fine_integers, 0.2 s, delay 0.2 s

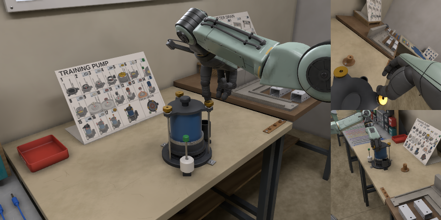R 689 -49 203, 1 0 -100, 14 -99 0, 36, tips 27 30 149, 31 84 150, 8 85 150, -13 49 79. Base. Camera 100 508 516, 78 -48 -40, -55 -83 -6
68924,-4884,20251,-31328,-2162,-103,3562,2705,2986,14877,3064,8442,15020,822,8475,14994,-1337,4858,7936,0,0,0

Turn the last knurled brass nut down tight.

66325,-4120,20201,-31335,-2267,-46,3529,1441,2989,14803,3061,8440,15023,820,8491,15000,-1389,4808,7943,1,0,-6
